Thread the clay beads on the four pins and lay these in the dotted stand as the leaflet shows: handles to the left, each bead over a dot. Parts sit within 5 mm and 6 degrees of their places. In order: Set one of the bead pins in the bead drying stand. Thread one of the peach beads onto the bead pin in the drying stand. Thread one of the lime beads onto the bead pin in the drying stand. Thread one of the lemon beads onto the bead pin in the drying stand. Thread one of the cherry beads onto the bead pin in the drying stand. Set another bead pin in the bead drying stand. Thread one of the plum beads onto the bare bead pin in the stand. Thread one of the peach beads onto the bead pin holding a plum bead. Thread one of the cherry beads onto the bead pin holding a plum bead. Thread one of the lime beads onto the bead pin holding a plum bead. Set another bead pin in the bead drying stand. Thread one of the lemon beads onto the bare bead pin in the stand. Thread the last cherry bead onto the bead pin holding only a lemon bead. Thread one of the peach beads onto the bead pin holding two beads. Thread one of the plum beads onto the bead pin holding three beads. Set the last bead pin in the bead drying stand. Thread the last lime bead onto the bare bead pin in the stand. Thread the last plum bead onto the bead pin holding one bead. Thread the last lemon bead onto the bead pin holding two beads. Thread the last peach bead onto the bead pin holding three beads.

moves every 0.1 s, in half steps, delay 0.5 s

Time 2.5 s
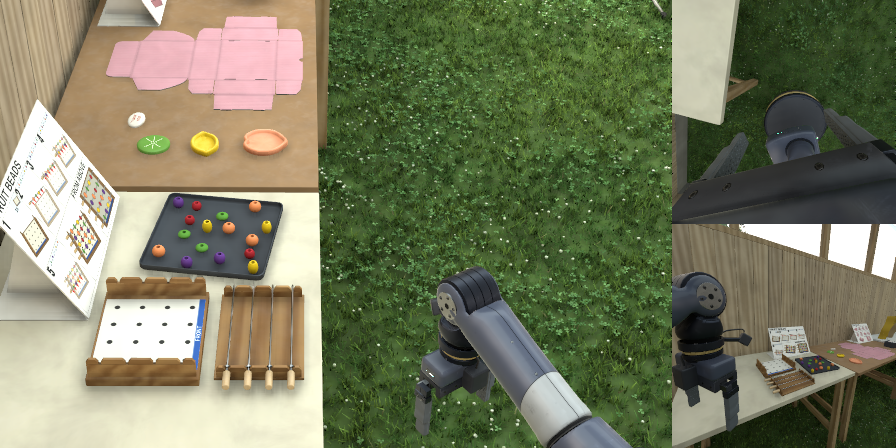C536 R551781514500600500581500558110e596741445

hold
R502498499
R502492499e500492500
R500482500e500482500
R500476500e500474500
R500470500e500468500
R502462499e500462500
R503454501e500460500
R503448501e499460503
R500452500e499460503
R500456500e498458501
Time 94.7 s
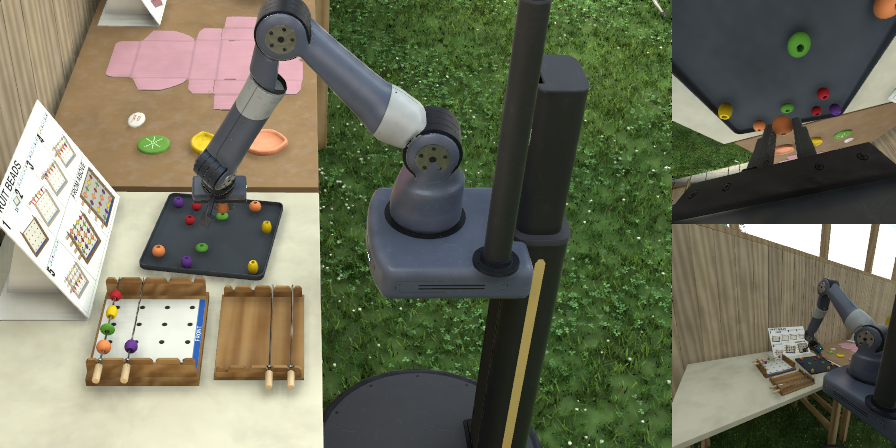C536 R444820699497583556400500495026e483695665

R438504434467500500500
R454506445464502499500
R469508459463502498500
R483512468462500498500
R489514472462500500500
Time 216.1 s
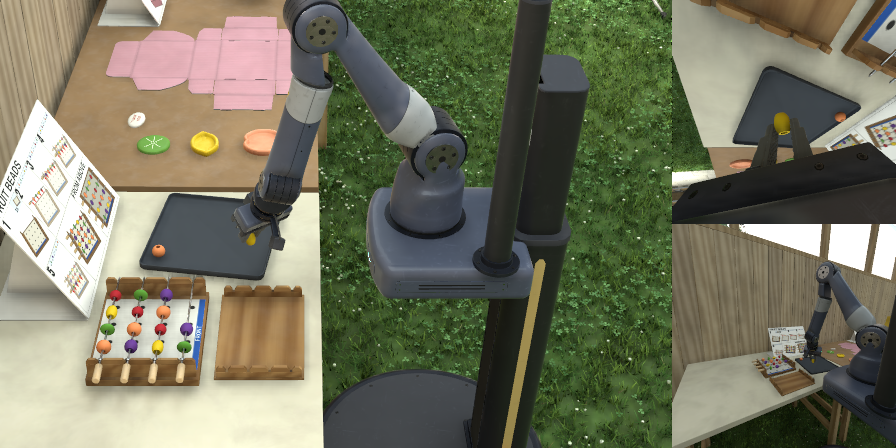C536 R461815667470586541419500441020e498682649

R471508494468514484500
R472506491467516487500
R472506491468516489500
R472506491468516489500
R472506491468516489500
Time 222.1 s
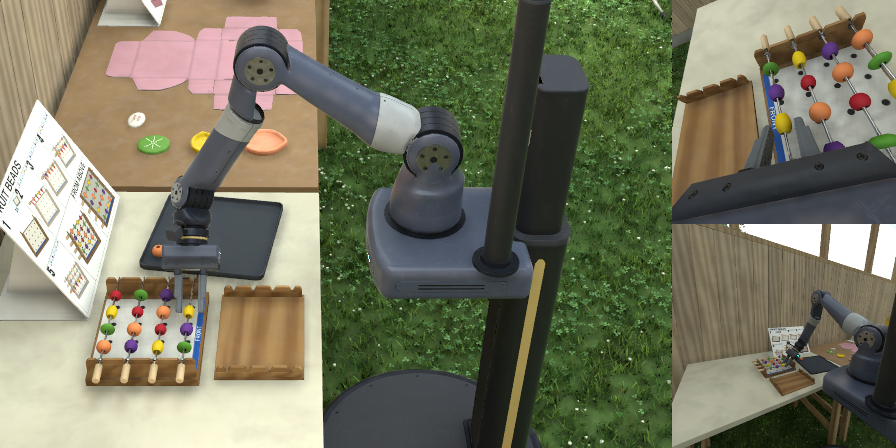C536 R437828620502571430400500497036e473710662

R527448551523486516500
R535474565526482517500
R541492571528482518500
R539496572528484518500
R539496572530482517500
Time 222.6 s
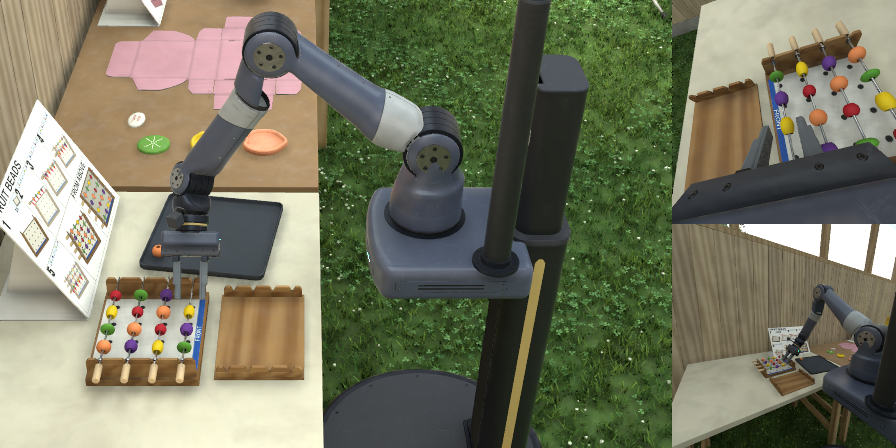C536 R437819622502575434400496494036e477703662

R535498570530482517500
R528498564528482518500
R519498559528482518500
R510498553530482517500
R497498546530484517500
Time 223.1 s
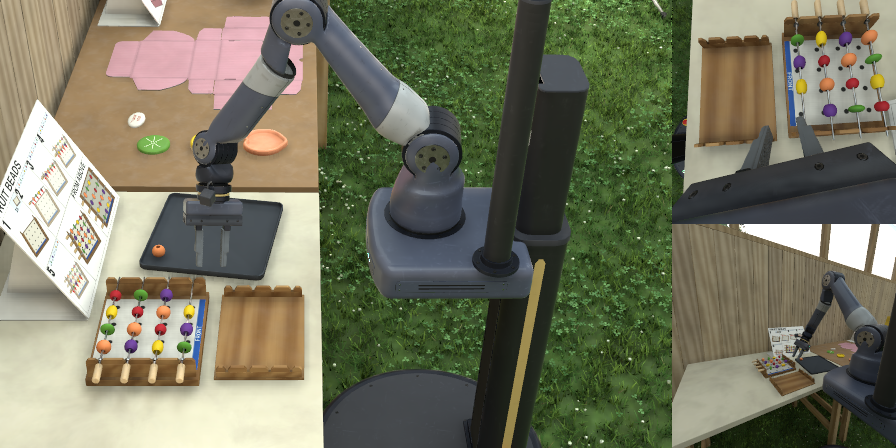C536 R447813641496589455404484476036e489688665

R486498540529484519500
R476498529528484518500
R463498520528482518500
R448500512529482519500
R436500504528484518500
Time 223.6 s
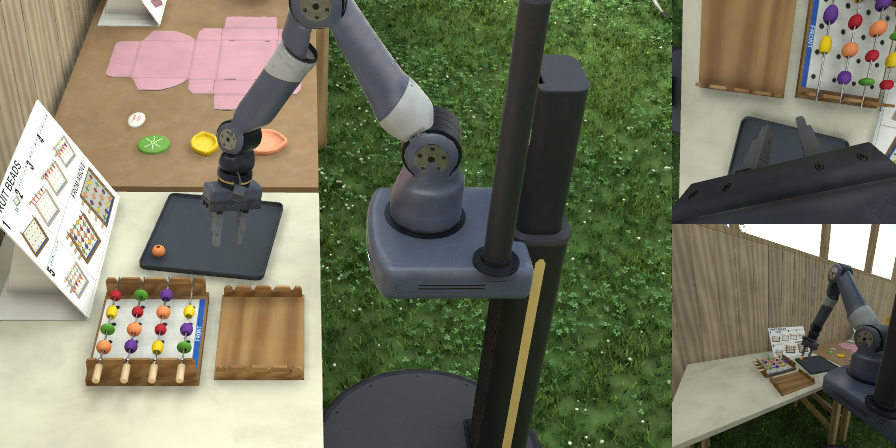C536 R452813657486597479414478455036e498681667

R428500497528484518500
R423502497528482518500
R426506502528482518500
R434510511526484518500
R441516521526486517500
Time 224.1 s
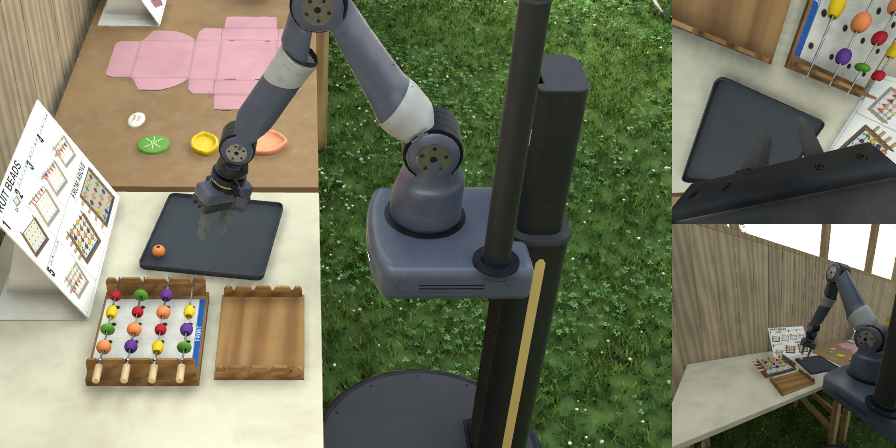C536 R441813663471596502426479436036e498681663

R448520531526486517500
R458526542526486517500
R467532551525486515500
R474532552520488515500
R479528550517490512500
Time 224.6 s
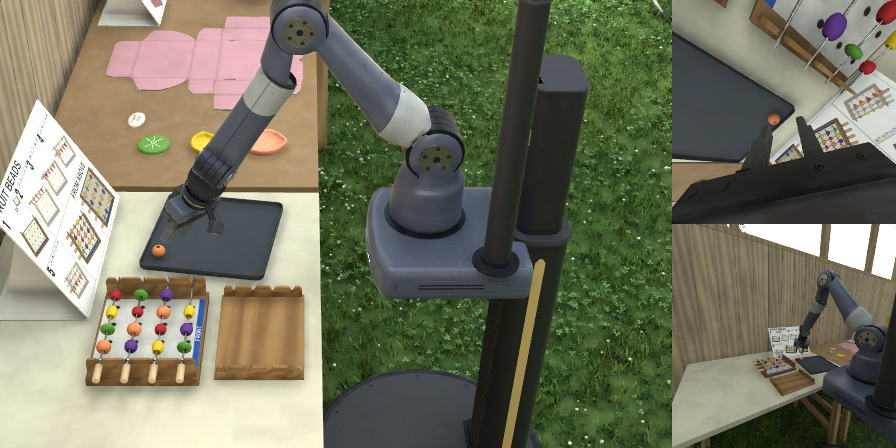C536 R421815664454586520441487420036e489688657

R488520535512492507500
R496508515506496504500
hold
hold
R505514502
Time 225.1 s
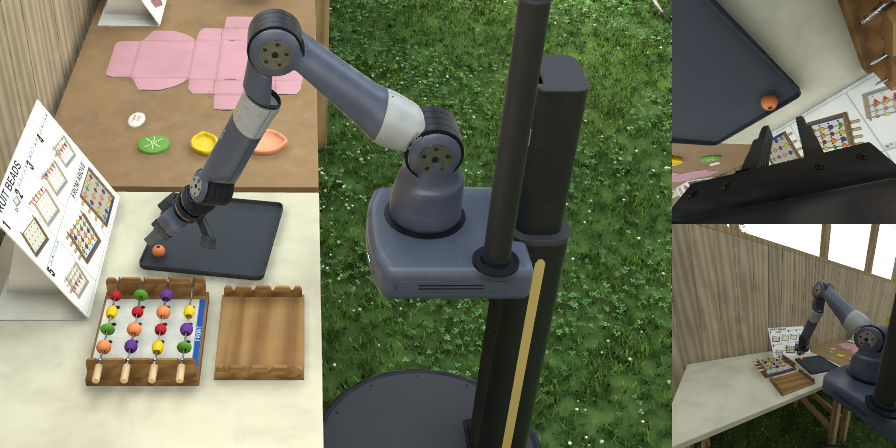C536 R411823675440574530453498412036e479700659

R505530502
R504536503
R503536501
R503530501
R501520502
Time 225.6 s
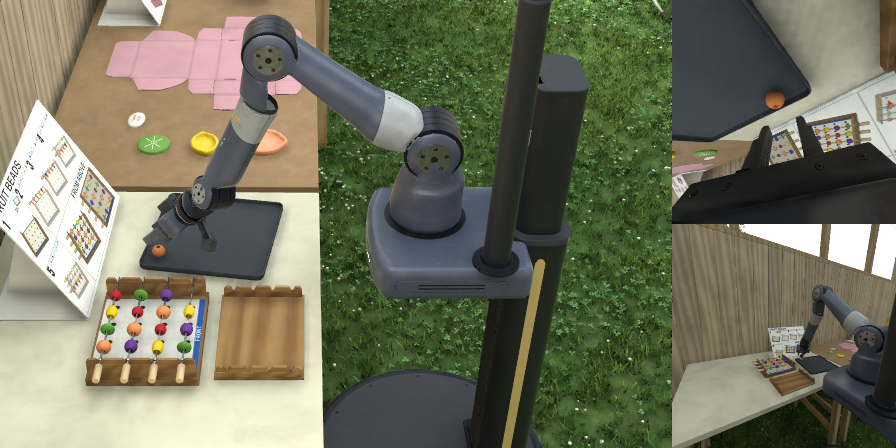C536 R410826678437571532455500411036e476704661

R501510502
hold
hold
hold
R503498501500500500464
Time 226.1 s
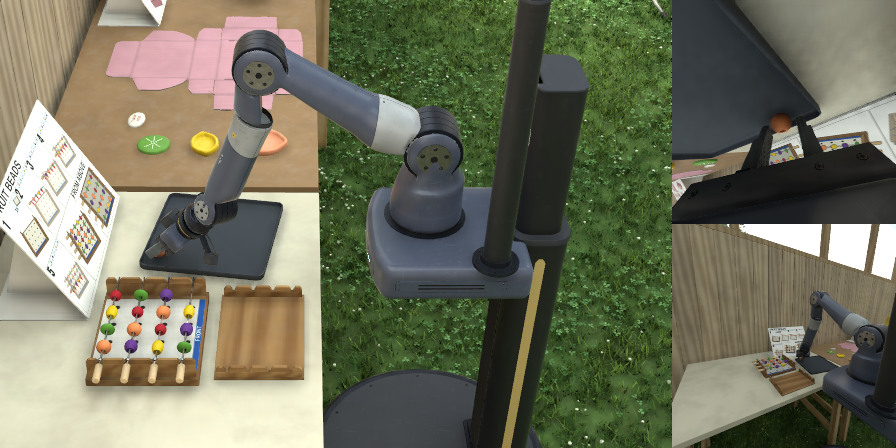C536 R410835679437571532455500411036e472711661

hold
hold
hold
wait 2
R502484499497502499500
R500458500496506495500
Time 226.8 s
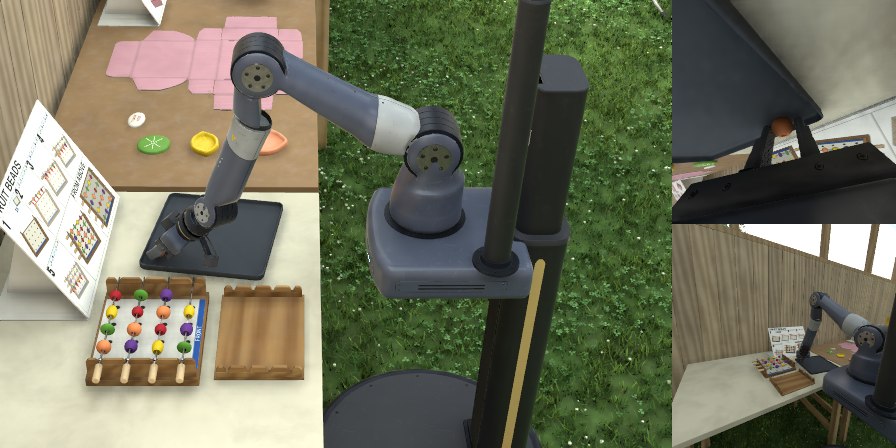C536 R410836679437571532455500411028e471713661

R504440505495508489500
R511436508493510486500
R519436513491512486500
R546452527488514484500
R573474543486516480500
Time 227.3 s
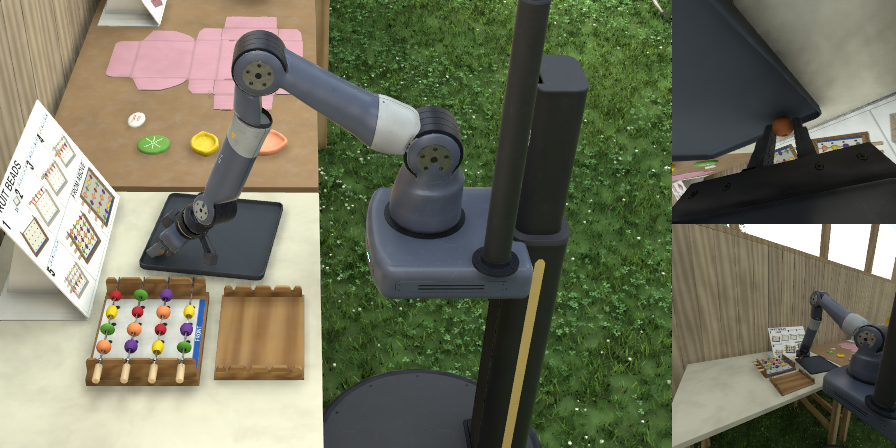C536 R410834679438572532454500411026e472712661

R574488538485518478500
R562496524485518478500
R547500506483520477500
R536500492480522476500
R525498477478520477500
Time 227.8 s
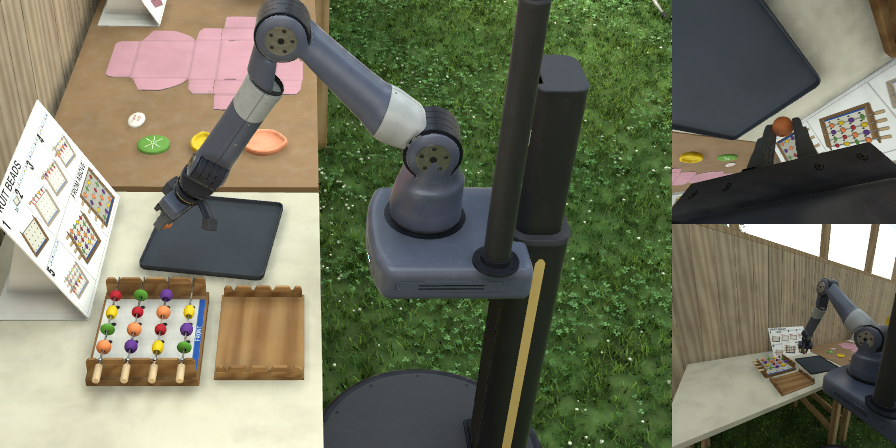C536 R417819683453582531444499417026e482696664

R518498467477520480500
R511500464477520480500
R507500459475520481500
R506498457475520481500
R505498455474520483500
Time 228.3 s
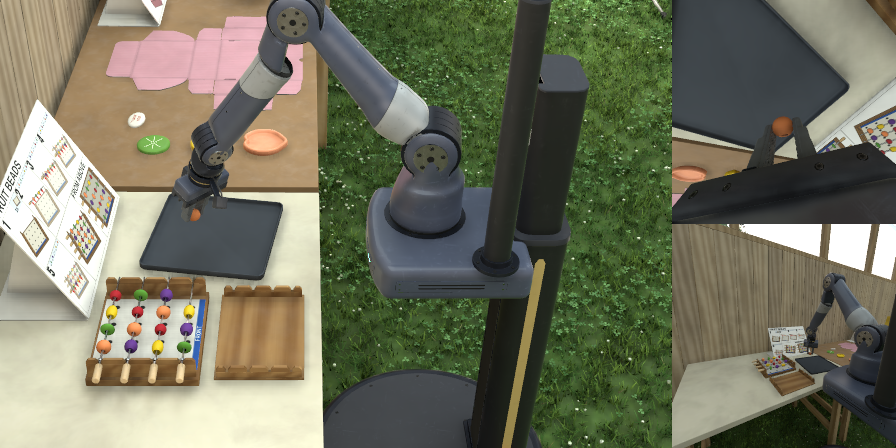C536 R431818686477594523429500429026e488690669

R504500456473522484500
R503500459473522484500
R503504461473520486500
R504506463474520488500
R504510467472522489500
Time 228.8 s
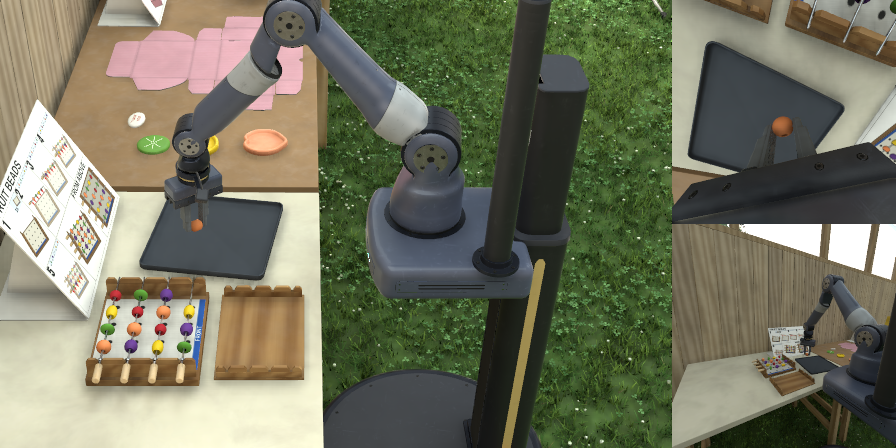C536 R433818675498600504417500444026e486691669

R503512470471522490500
R504514471469520490500
R505516473470520492500
R506518475471520494500
R505518478471520494500
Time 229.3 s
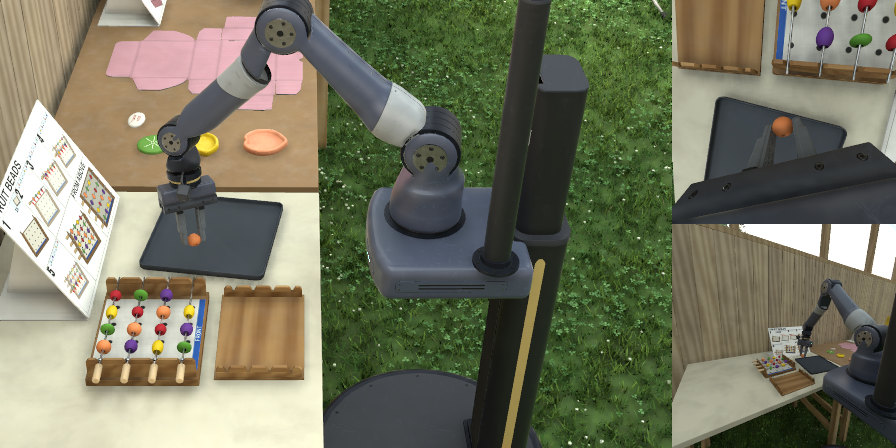C536 R434819664509597478408500462026e483696671

R505520478471520494500
R505520478470520497500
R505518482475518499500
R505514487479514499500
R503508492488510499500
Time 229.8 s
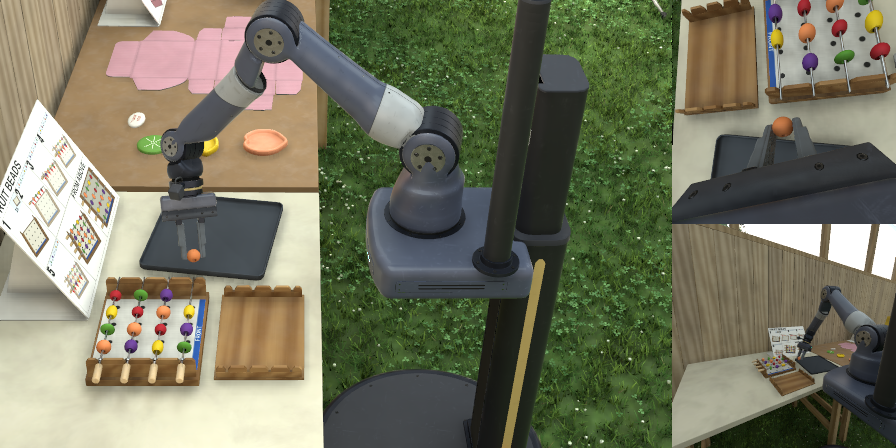C536 R435824656510586449402500480026e478703676

R501502497496504500500
hold
hold
R505496496
R505494491
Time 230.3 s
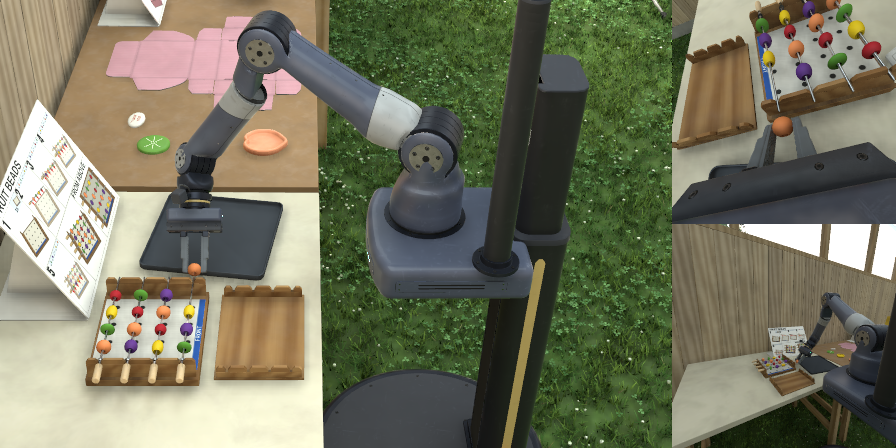C536 R435829651503571430400500496026e474712682

R503496488
R504498485
R503498483
R503496483
R502490490503500501500
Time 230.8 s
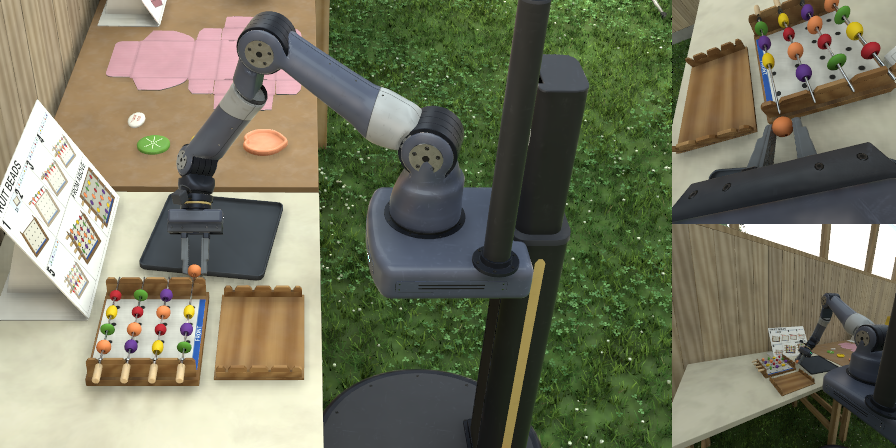C536 R436829650502571429400500497026e474712683

R501480497507500501500
R502472499511500499500
R502470495512500501500
R503474488509500500500
R502482481506500499500
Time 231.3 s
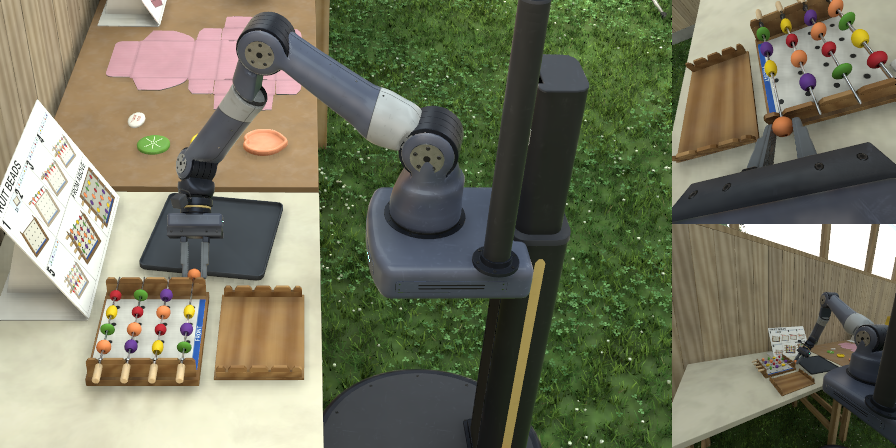C536 R436828646502571430400500497026e474711680

R503494474
R502502468
R502516466494500501500
R502528466489500501500
R501528471487500500500
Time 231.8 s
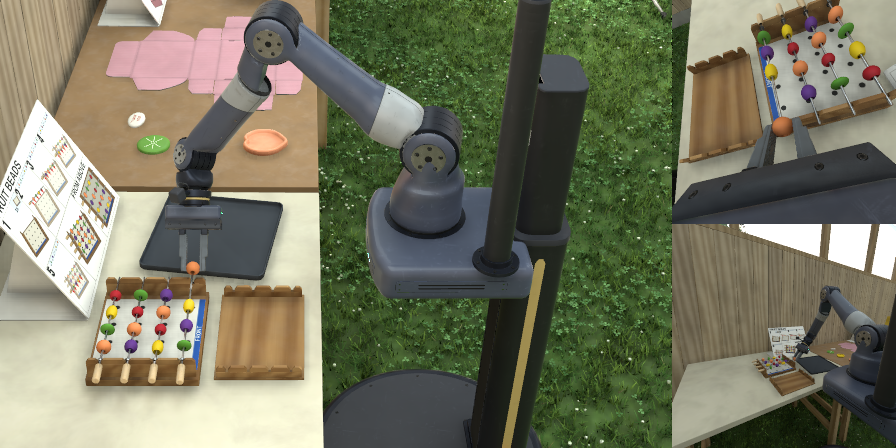C536 R436821644502577436400500498026e478704675

R503522474487500502500
R503514483
R503506492497500499500
hold
hold
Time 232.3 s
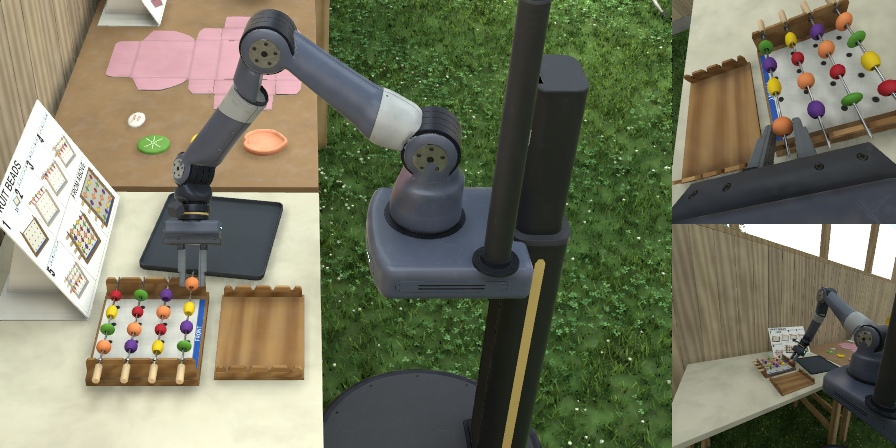C536 R436826635502574433400500497026e475706671

hold
R502500499500500500515
R502500499500500500509
hold
hold
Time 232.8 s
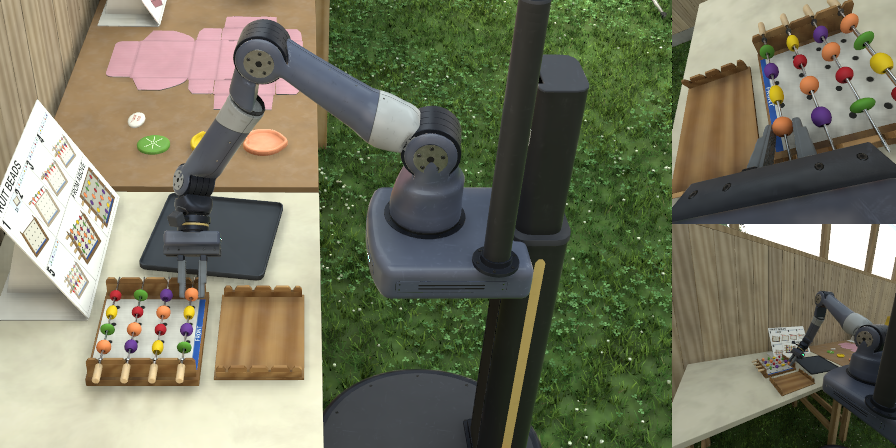C536 R436828632502571429400500497026e473711670

R501490502501500502500
R501470502503500501500
R503452501504500500500
R502438499509500500500
R494430496513500500500
